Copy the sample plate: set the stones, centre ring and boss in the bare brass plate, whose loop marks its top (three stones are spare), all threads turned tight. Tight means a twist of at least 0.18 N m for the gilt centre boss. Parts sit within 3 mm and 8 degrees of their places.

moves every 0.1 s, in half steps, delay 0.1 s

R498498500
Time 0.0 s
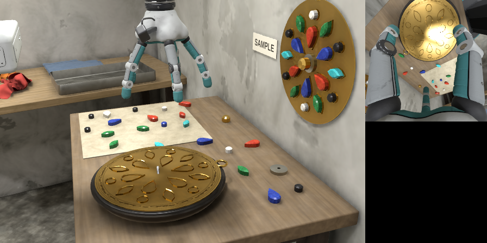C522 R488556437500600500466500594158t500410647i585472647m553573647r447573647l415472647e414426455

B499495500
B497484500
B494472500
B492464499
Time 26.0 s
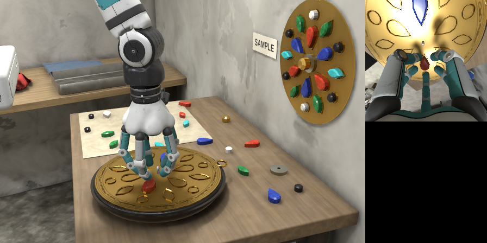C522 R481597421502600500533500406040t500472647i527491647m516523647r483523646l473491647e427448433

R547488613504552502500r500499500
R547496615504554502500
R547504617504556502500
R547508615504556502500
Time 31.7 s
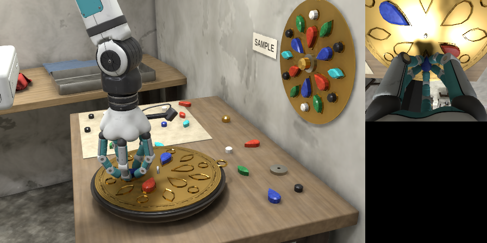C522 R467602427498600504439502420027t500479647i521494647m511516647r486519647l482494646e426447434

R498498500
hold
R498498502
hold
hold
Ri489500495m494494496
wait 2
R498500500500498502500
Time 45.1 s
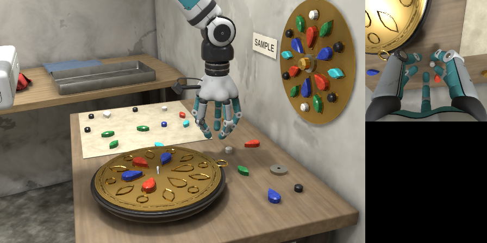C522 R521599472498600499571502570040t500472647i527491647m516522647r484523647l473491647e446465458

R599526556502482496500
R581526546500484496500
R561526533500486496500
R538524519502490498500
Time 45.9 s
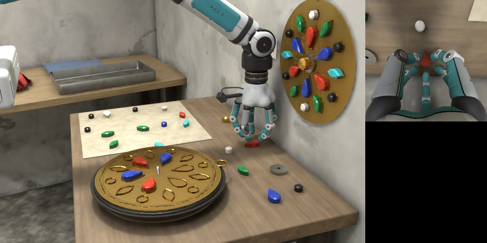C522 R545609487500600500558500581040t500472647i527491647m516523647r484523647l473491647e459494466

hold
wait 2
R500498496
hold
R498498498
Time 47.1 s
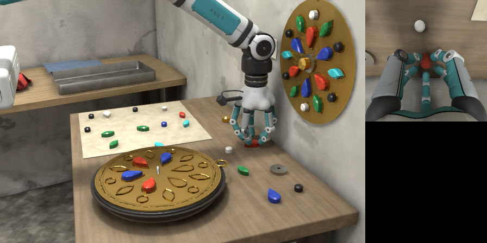C522 R545612487500600500558500581040t500472647i527491647m516523647r484523647l473491647e460496466

R498510498t500506500i494502500m497496500r503495500l505501500
R498504498m497496500r503495500l505502500
Rt500506500i494502500m497496500r504495500l505502500
Rt500501500i498500500m497496500r501499500l505502500
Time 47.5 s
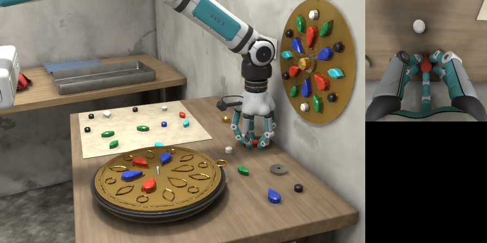C522 R545615486500600500558500581032t500477647i523493647m514520647r486520647l477492647e461498466

Ri499500499m497496500r501499499l505502500
Rt500500499m496495500l506502500
Rt500502499i497501499m499499499r502497499l501500499
Rt500506498i492502497m497496497r505493497l505502497
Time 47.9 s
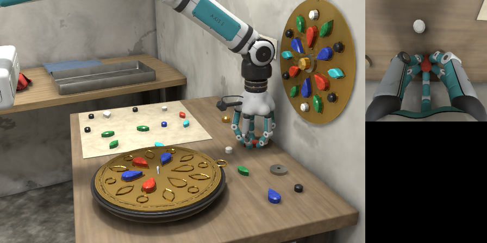C522 R545614486500600500558500581028t500477647i523493647m512516648r486519647l481494648e461498466

R498498498t500508497i489503495m495493495r506491495l508503495
R498488498
R496474496
R482458484
R465450465
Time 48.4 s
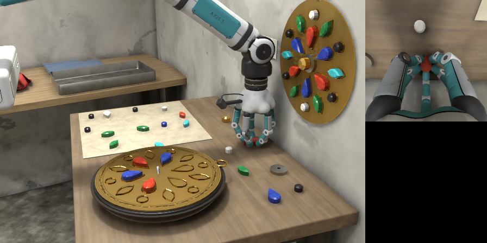C522 R545612486500600500558500581026t500479647i522494647m512515646r487518647l482494646e460496466

R443450441500502500500
R426458422
R418468414500502502500
R414474412i490501496r505493496
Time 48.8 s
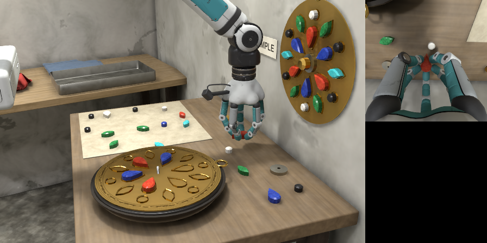C522 R533602474501600500559499581026t500479647i522494647m512515646r487518647l482494646e453477459

R412480410
R412486410
R416494412500502502500
R420498416
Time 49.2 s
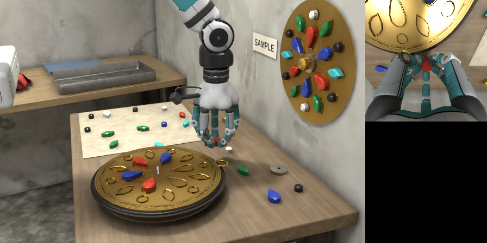C522 R514598454500600500559500580026t500479647i521494647m512515646r487518647l482494646e444462450

R434506430498502502500
R449512449
R469516469i490500496m494494496l507504496
R484514486
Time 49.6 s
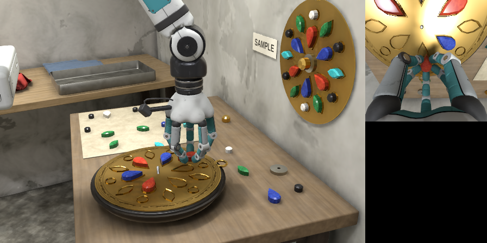C522 R500600439499600500561500580026t500479647i521494647m512515646r487518647l482494646e439456442

R494508496
hold
hold
hold
hold
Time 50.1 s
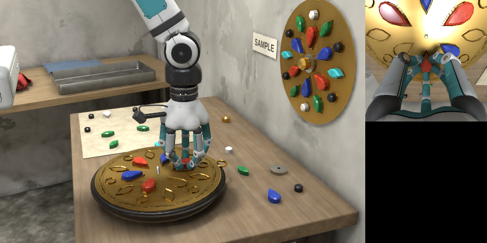C522 R498602437499600500561501580026t500479647i521494647m512515646r487518647l482494646e439456441

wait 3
R500500500500498500500
R500502500498494502500
R498504500
R498504500t500505497i493499497m495496497r504495497l505503497
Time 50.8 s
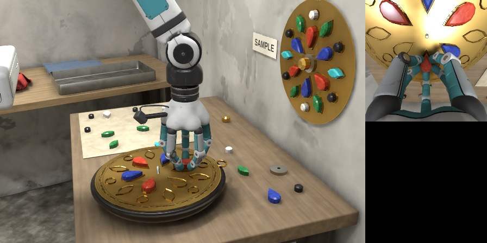C522 R498602437498600499558502581026t500479647i521494647m512515646r487518647l482494646e440457441

R498502500t500502499i497500499m498499499r501498499l502501499
R498502500t500499500i501500500m501500500r499500500l499500500
Rm501500500
Rt500499500i501499500m501501500r500501500l499500500
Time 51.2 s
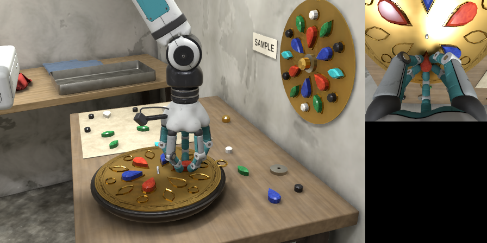C522 R498603437498600499558502581028t500477647i523494647m512516647r486519647l481493647e440458441

Rt500499500r500501500
Rt500497500i503499500m502503500r498503500l497499500
Rt500494500i505498500m504506500r497504500l493498500
Rt500496500i504498500r497504500l494498500
Ri502499500m502504500r497504500
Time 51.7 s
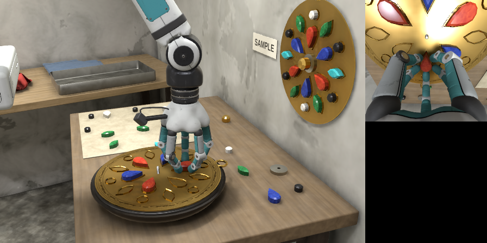C522 R498603437498600499558502581034t500474647i525493647m514519647r485521647l478493647e440458442

R500494500r497504500
R500484500t500500499i499500499r497504500
R502470498500508500500r499501500
R506452494500524500500r501498501
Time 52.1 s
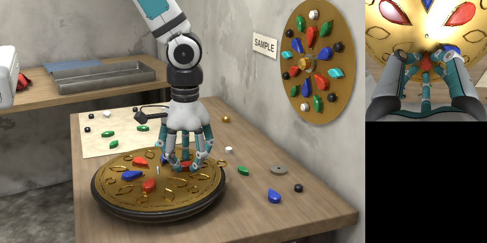C522 R498603437498600499558502581041t500472647i527492647m516522647r483524646l474491647e439457442

R526448489500544498500r502498500
R559458477500566498500
R583476468500578500500r501499500
R593500464500580500500
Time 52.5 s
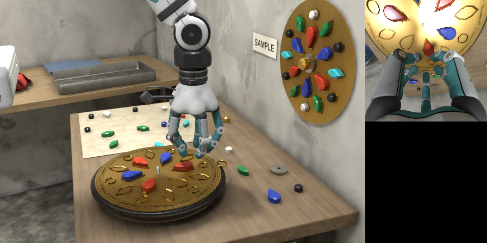C522 R503593435499600499577501564041t500472646i526492646m516522647r483524647l474491647e437455441

R593520464500582498500
R589530464498582498500
R585538464498582498500
R581544468500582496500
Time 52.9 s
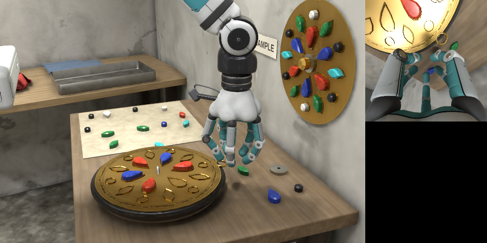C522 R526595427498600500600502498040t500472646i526492646m516523647r484523647l474491647e449468437

R571544474500576496500
R554540479500566496500
R534534487500550498500
R516524492500532498500
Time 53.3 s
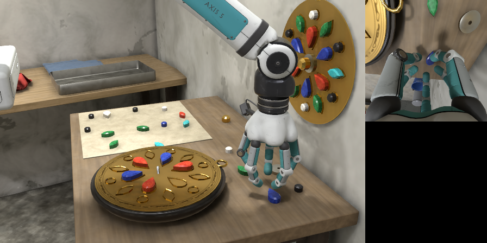C522 R543605421499600500582501443040t500472646i526492646m516523647r484523647l474491647e458487433

R506512498498518498500
R500502500
R498498502500502498500
R498498500
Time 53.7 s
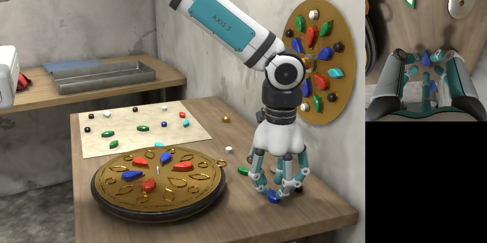C522 R545609420499600500572500431040t500472646i526492646m516523647r484523647l474491647e460492433

hold
R498504500
R498516502
R498524502
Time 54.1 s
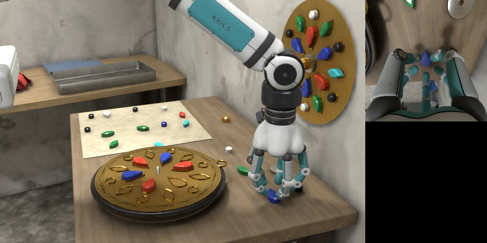C522 R545609420500600500572500430040t500472646i526492646m516523647r484523647l474491647e460492433

R498522502
R500514500t500502500i498500500m498497500r502497500l503501500
R498506500t500504500i496501500m497496500r503495500l505502500
Rm497496500l505502500
